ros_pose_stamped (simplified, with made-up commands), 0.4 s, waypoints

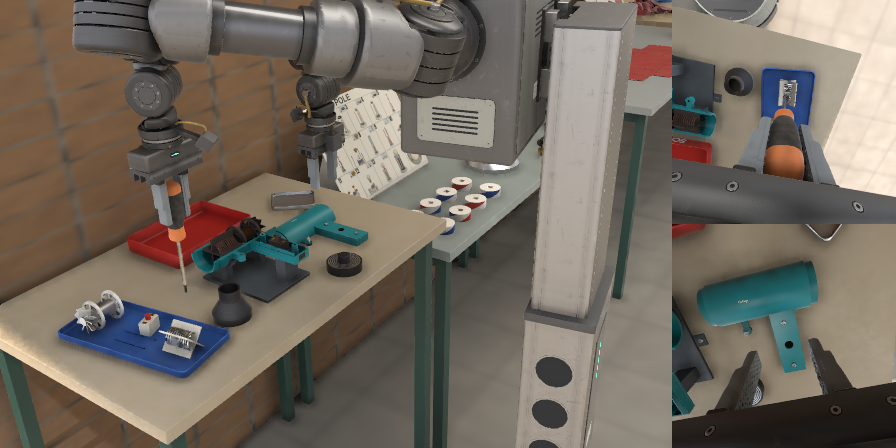R 464 -187 133, 0 0 -100, -18 -98 0, 52. L 470 320 273, -1 -1 -100, 19 98 -1, 29. Base. Camera -284 1199 791, 42 -80 -44, -90 -44 -4
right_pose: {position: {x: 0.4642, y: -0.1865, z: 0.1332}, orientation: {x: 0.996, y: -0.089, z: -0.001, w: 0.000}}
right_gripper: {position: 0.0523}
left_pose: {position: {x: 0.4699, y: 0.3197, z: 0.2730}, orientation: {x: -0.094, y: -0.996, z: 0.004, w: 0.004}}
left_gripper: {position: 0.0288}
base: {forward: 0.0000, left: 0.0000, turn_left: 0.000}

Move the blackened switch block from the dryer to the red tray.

right_pose: {position: {x: 0.4642, y: -0.1863, z: 0.1330}, orientation: {x: 0.996, y: -0.089, z: -0.001, w: 0.000}}
left_pose: {position: {x: 0.4695, y: 0.3206, z: 0.2733}, orientation: {x: -0.093, y: -0.996, z: 0.004, w: 0.004}}
left_gripper: {position: 0.0002}
base: {forward: 0.0000, left: 0.0000, turn_left: 0.089}
